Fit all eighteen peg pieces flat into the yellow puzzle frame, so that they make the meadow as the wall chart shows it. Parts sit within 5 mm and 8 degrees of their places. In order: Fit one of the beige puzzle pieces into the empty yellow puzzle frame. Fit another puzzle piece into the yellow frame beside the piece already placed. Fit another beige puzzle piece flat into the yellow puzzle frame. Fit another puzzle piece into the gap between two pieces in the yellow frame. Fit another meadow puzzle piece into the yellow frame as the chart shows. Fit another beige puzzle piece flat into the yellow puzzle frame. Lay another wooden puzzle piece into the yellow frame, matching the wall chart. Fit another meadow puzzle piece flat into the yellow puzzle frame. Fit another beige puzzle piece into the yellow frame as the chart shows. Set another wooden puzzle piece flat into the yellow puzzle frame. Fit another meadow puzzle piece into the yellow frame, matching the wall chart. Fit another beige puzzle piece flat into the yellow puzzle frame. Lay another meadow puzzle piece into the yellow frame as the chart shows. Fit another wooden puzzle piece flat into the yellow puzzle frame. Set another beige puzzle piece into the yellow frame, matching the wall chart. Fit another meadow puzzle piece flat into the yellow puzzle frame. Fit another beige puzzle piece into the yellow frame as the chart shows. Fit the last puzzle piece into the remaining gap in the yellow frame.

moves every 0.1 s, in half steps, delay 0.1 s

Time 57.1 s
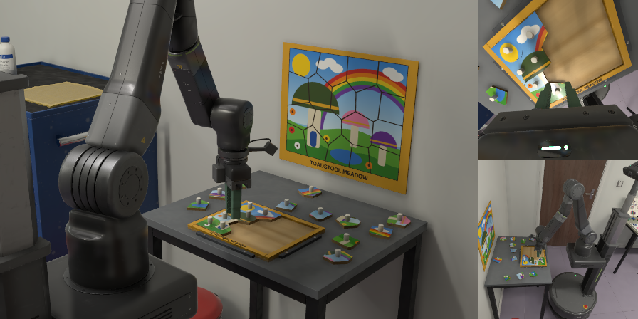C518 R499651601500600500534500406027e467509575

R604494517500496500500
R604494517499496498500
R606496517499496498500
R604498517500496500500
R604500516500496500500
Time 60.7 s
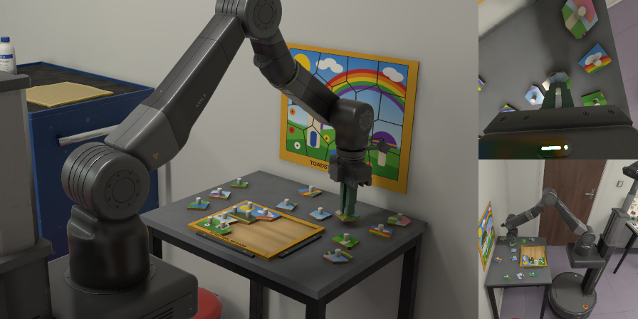C518 R564653613500600500542500409010e503533580

R407482485501506502500
R394492483500508500500
R389494481500508500500
R389496481501508502500
R391498480501506502500
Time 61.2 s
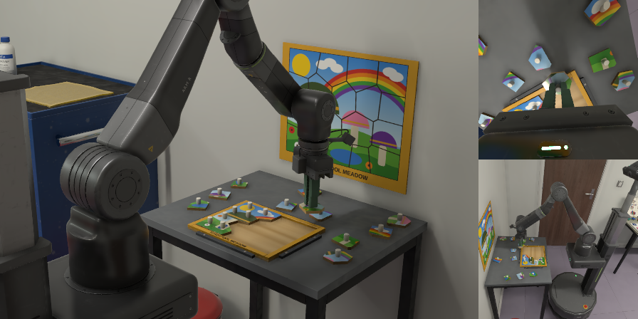C518 R539648609501600500537500407010e488519576

R391502480500506500500
R393504480500508500500
R400504481499508503500
R412504485499506503500
R436508489
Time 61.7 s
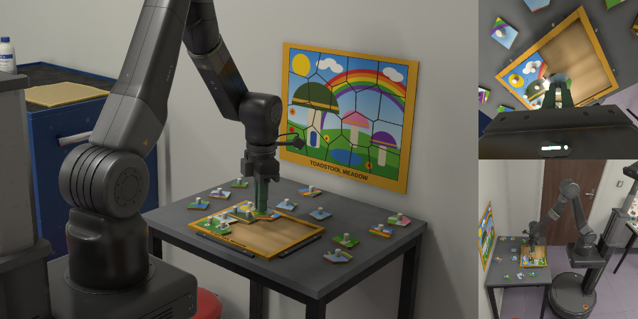C518 R510649603500600500530500405010e472511574

R463512492500502500500
R483524495
R495532498
R499522498
hold
